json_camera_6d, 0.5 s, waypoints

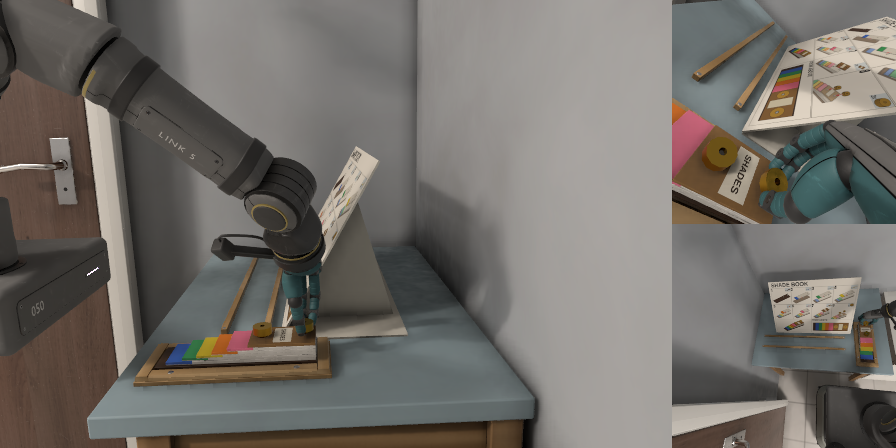R -43 132 675, 3 98 20, 21 -20 96, 18, tips 12 23 104, 20 53 105, 6 54 105. Base. Camera 1101, -3 -98 -20
{"arm": {"position": [-0.043, 0.132, 0.675], "rotation": [-0.976, -0.017, 0.216, 0.215, -0.200, 0.956], "gripper": 0.018, "thumb": [0.012, 0.023, 0.104], "index": [0.020, 0.053, 0.105], "middle": [0.006, 0.054, 0.105]}, "base": [0.000, 0.000, 0.000]}

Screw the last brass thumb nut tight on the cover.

{"arm": {"position": [-0.043, 0.132, 0.675], "rotation": [-0.190, -0.196, 0.962, 0.982, -0.059, 0.182], "gripper": 0.003, "thumb": [0.014, 0.038, 0.099], "index": [0.019, 0.047, 0.103], "middle": [0.005, 0.047, 0.102]}, "base": [0.000, 0.000, 0.000]}
